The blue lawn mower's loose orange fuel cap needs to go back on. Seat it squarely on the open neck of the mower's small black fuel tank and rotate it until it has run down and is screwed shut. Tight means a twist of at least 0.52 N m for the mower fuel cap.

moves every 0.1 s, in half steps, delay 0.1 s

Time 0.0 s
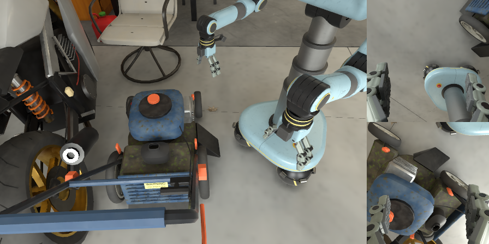C550 R515685485500600500559500419104e577628537 L561652343499600500441500580104e622622388

hold
R486492501500488500500
R462478503500470500500
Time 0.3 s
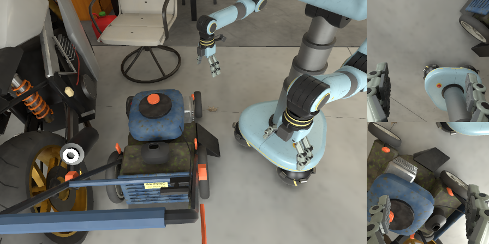C550 R515685485500600500559500419104e577628537 L561652343499600500441500580104e622622388

R434462506500448500500
R412450509500432500500
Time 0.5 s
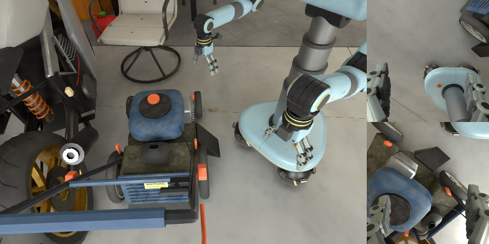C550 R508681486500600500573500432104e570627538 L561652343499600500440500580104e622622388

R398444511500422500500
R394442511500418500500
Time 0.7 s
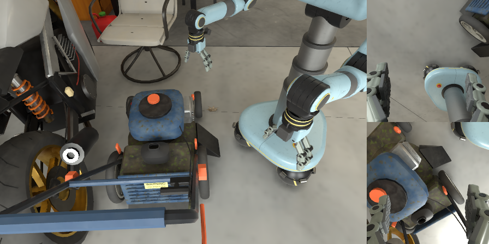C550 R501677487500600500585500447104e565626539 L560652343499600500440500580104e622622388

R394442511500416500500
R394440511500416500500
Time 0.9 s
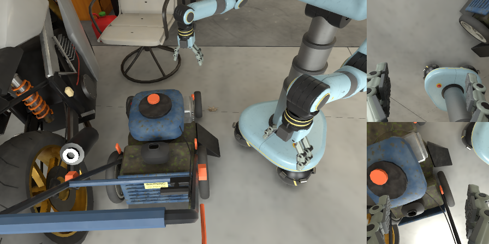C550 R490671488500600500597500474104e555623538 L560652343499600499440500580104e622622388

R393440510500416500500
R395442509500418500500
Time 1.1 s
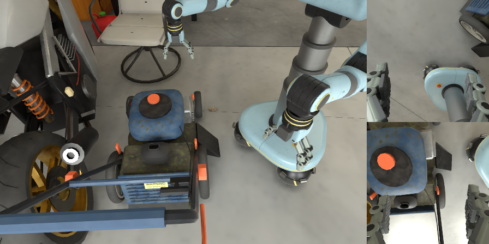C550 R479665489501600499600499503104e546619536 L560652343499600499441500580104e622622388

R396442511500418502500
R396442511500418502500
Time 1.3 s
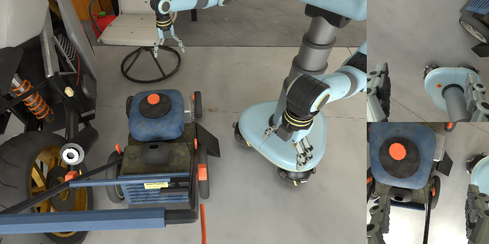C550 R469660490501600500595499531104e538616533 L560652343499600499441500580104e622622388

R394440511500416502500
R393442510500416502500
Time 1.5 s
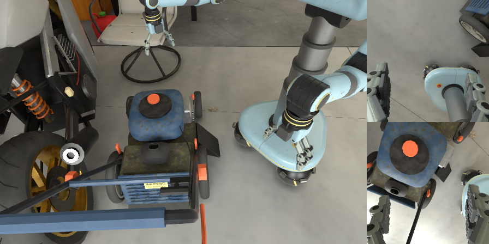C550 R456652491501600500578499563104e526608526 L560652343499600499441500580104e622622388

R405448509500426502500
R423458506500440502500
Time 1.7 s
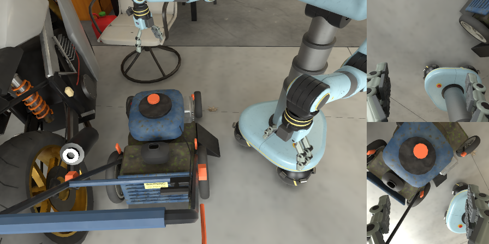C550 R448648492501600500562499578104e522605523 L560652343499600499441500580104e622622388

R451472504501460504500
R478486501
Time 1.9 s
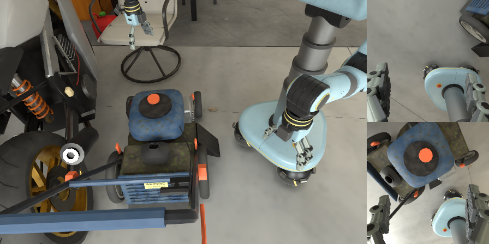C550 R441644493501600500546500589104e517599518 L560652343499600499441500580104e622622388

R496498501500496502500
hold
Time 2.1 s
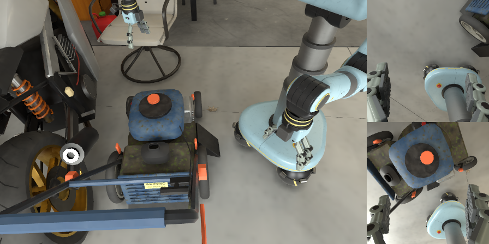C550 R439643493501600500542500591104e515597516 L560652343499600500441500580104e622622388

hold
hold
R502504500 L502504500
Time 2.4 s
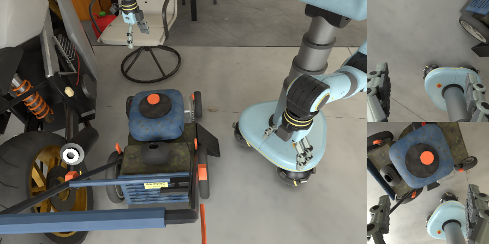C550 R439643493500600500542500591104e515597516 L560652343499600500440500580104e622622388

R500514500e500514500 L502512500e500514500
R500524500e500526500 L500522502e500526500
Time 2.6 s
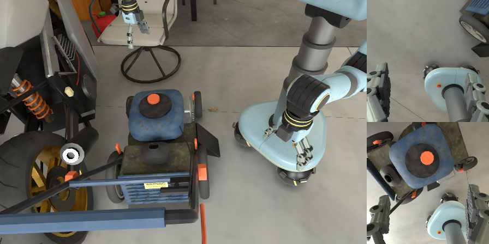C550 R439644493500600500542500591104e515598516 L561653343499600499440500580104e622622388

R500532500e499538502 L500530502e498536500
R500536500e499542502 L500536500e498542499
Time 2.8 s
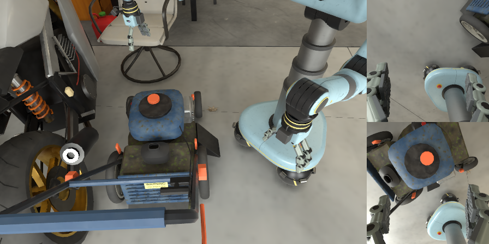C550 R439647493500600500542500591104e515601517 L561656343499600500441500580104e622626388

R502544501e499550502 L502546500e500548500
R502552501e499552502 L500556500e500550500
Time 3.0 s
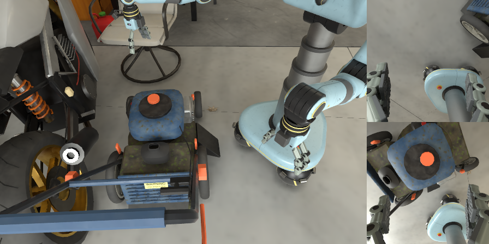C550 R439652493500600500543500591104e515606517 L561661343499600500441500580104e622631388

R500556502e500552502 L500564502501500498500e502550501
R500552502e499550502 L503564503e502550501
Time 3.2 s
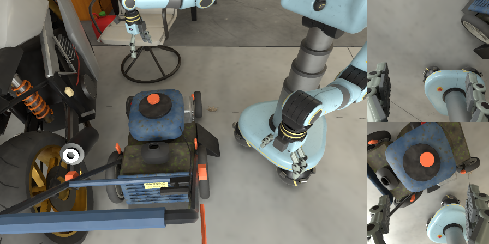C550 R439656493500600500543500591104e515609517 L561666343499600500441500580104e622633388

R500544500e499550502 L505558503501500498500e502550501
R502542500e497548503 L505556503501500498500e502550501
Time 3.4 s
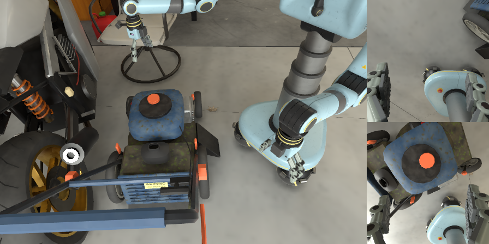C550 R439662493500600500543500590104e515614517 L561672343501600500441500580104e622638388

R502544500e497548503 L507558504503500497500e502550501
R502542500e497548503 L505558505503500497500e502550500
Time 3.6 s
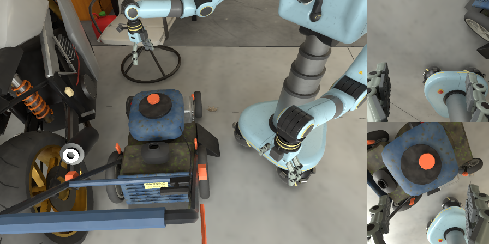C550 R439666493500600500543500590104e514619518 L561678344502600501441500580104e622643388

R500544500502500500500e497548503 L507560504503500497500e502550501
R500542502e497548503 L505558505501500498500e500550502
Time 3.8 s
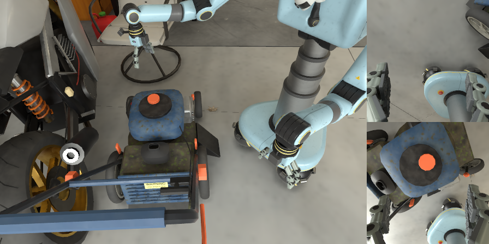C550 R439670493500600500543500591104e514624518 L562684344503600502441500580104e622648388

R500546500e497548505 L507564504501500496500e502550501
R502544500e498548507 L507562504503500495500e500550502
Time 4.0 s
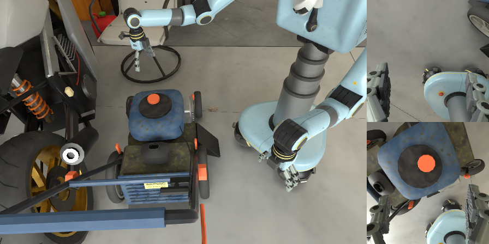C550 R439675493500600501543499590104e514629518 L563690345504600503440500580104e623653388

R502542500e498548507 L507560504e502550500
R500540502e496548507 L507558504503500497500e502550500
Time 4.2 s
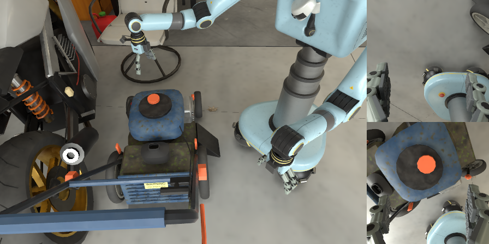C550 R439681493500600501543499590104e514636519 L563699345506600504440500580104e623661388

R500540502e496548507 L508558506503500497500e502552501
R500544500e496548507 L508564506503500495500e502552501
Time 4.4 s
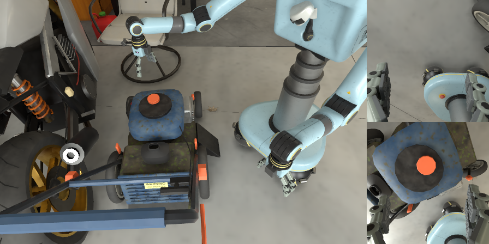C550 R439684493501600501543499590104e514639520 L564703345507600505441500580104e623663389

R500544500e495548505 L508564506503500495500e501552504
R500546500e496548507 L510568508503500495500e503552503
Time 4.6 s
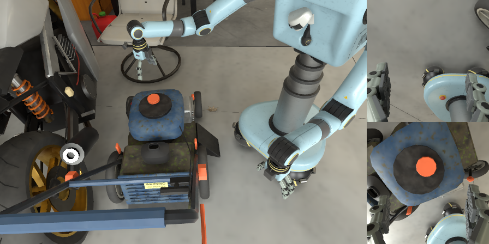C550 R439688493501600501543499590104e513644520 L565710346508599506440500580104e623669389

R500542500e496548507 L510564508503500495500e502552501
R502544500e496548507 L510566508503500495500e502552501
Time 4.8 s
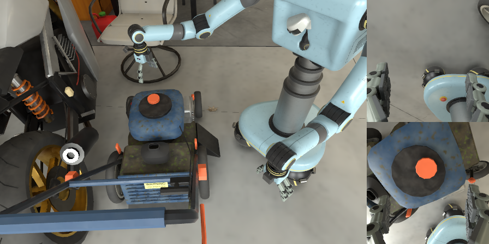C550 R439693493501600501543499590104e513649521 L566717347510599507440500580104e623674389

R500544502e496548507 L510564508503500495500e502552501
R502544500e496548507 L512566507503500495500e504552501
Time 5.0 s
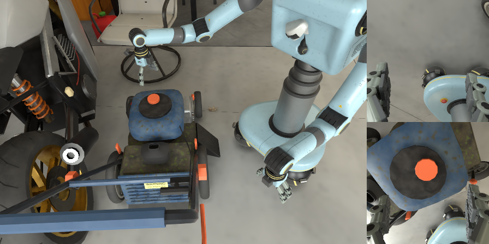C550 R439697493500600501543499590104e512653522 L567723348512599508441500580104e623679389

R500542500e496546507 L512564507503500495500e504552501
R500540500e496546507 L512564507503500495500e504550501
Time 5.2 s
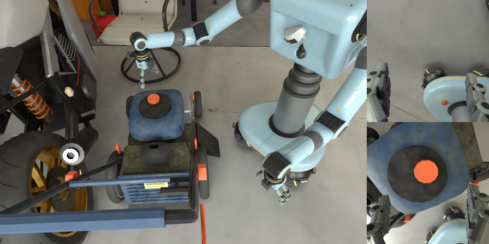C550 R439702493501600501543499590104e512658522 L568730348513599510440500580104e624684390

R500542502e496546509 L513564509505500495500e504550501
R502542500e496546509 L513564509505500495500e504550501
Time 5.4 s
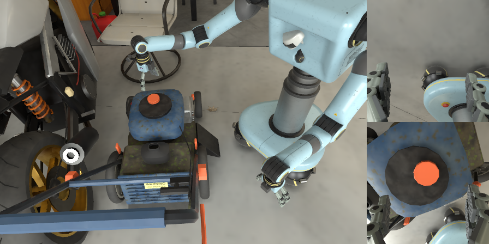C550 R439706493500600501543499590104e512663523 L569736349515598511441500580104e624689390

R502542500e496546509 L513566509505500495500e505550503
R500540500e494544510 L513564509503500495500e505550503
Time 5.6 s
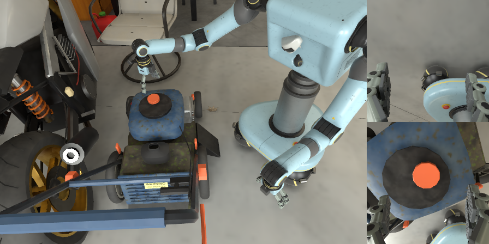C550 R440711493500600501543499590104e511668524 L570743350517598513441500580104e625694390

R500540500e494542510 L515564511503500495500e505550505
R500536500e494540510 L513558511503500495500e505550503
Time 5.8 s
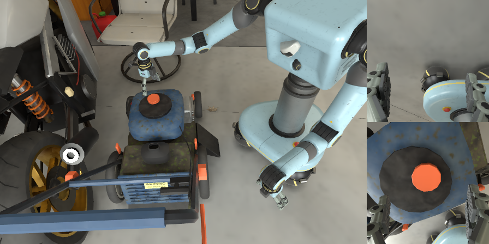C550 R439715493500600501543499590104e511672525 L571750351519597514440500580104e625700390

R500528498498500500500e493538512 L513550509503500495500e502548501
R498520499e493530512 L508536506503500497500e502542500
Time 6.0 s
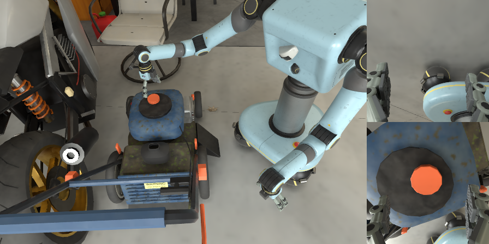C550 R440718493500600501543499590104e510677526 L573756352520597515440500580104e626705391

R498512500e494518508 L505522503e502526500
R500502500 L502510501
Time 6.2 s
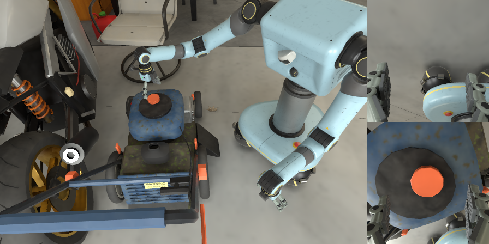C550 R439720493500600500543500590104e510680527 L574759353521596516440500580104e626709391

hold
hold
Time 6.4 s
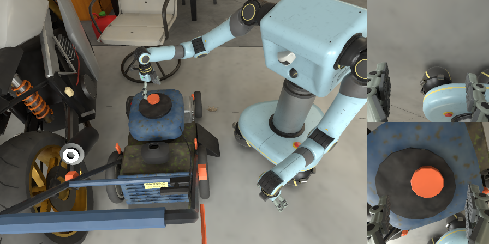C550 R439720493500600500543500590104e509681528 L574760353521596516440500580104e626710391

hold
hold
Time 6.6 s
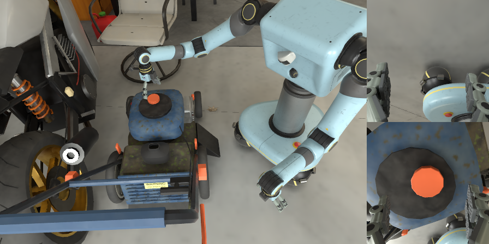C550 R439720493500600500543500590104e509681528 L574760353521596516440500580104e626710391

hold
R500526500500498500500
R500552500
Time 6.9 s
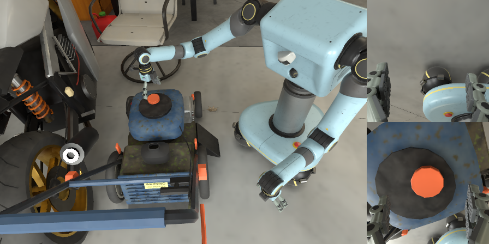C550 R439720493500600500543500590104e509681528 L574760353521596516441500580104e626710391

R502566500500498500500
R500558500
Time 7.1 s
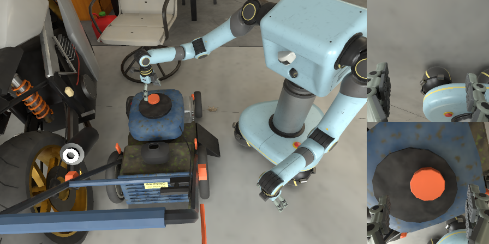C550 R439727493501600500542500591104e511683526 L574760353521596516440500580104e626710391

R500546500
R500530500
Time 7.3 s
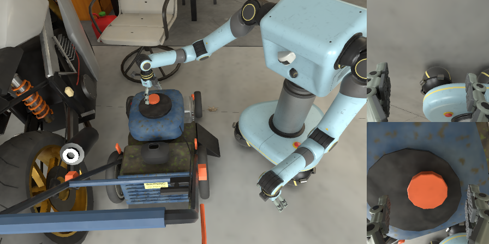C550 R439731493500600500541500591104e511684525 L574760353521596516441500580104e626710391

R502514500
hold
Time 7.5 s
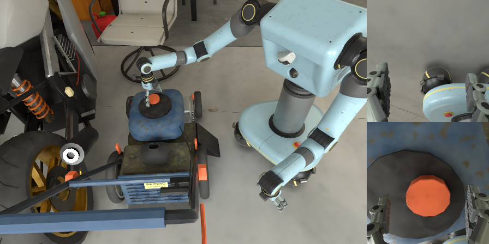C550 R439735493500600500542500591104e512685524 L574760353521596516441500580104e626710391

hold
hold
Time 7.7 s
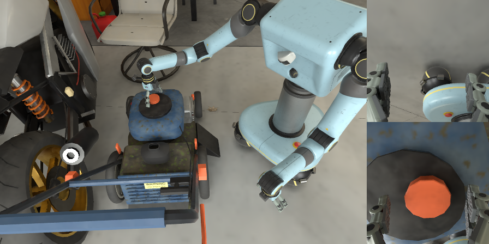C550 R439736493500600500542500591104e512685524 L574760353521596516441500580104e626710391

R500500500500500500460
R500500500500500500460
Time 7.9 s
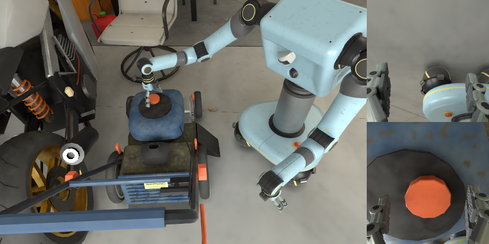C550 R439736493500600500542500591101e512685524 L574760353521596516441500580104e626710391

R500498500500500500460
R500498500500500500460
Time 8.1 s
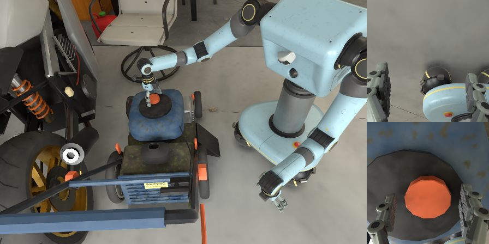C550 R439736493500600500542500591084e512685524 L574760353521596516441500580104e626710391

R500498500500500500460
R500500500500500500460
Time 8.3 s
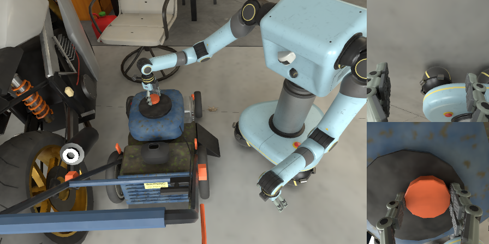C550 R439735493500600500542500591065e512685524 L574760353521596516441500580104e626710391

R500500500500500500490
R500500500500500500490
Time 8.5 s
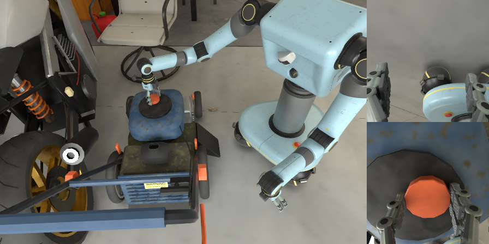C550 R439735493500600500542500591065e512685524 L574760353521596516441500580104e626710391

R502490500500498500490
R501474496500496500500
R501458479500492500500
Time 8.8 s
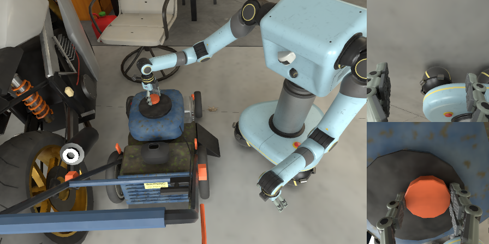C550 R439734492500600500541500591065e512685525 L574760353521596516441500580104e626710391

R503450454500488500500
R509460426500486500500
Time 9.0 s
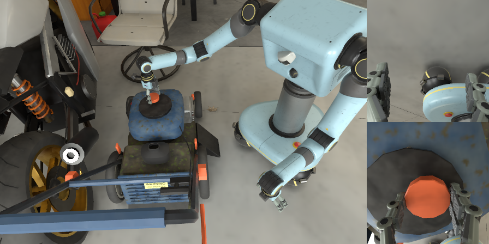C550 R439731491500600500539500592065e511685524 L574760353521596516441500580104e626710391

R511480403500484500500
R512496390500484500500
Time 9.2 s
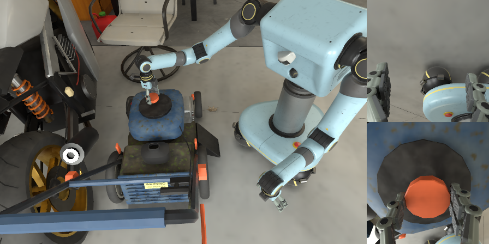C550 R440726482500600500533500594065e510687515 L574760353521596516440500580104e626710391

R511502386500484500500
R511502386498484500500
